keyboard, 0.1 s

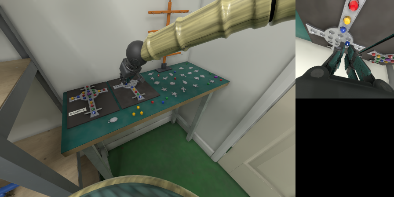R -124 311 539, -39 75 53, -81 0 -59, 11. Camera 369, 0 64 77, 100 0 0

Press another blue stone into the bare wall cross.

> f3 w1 x11
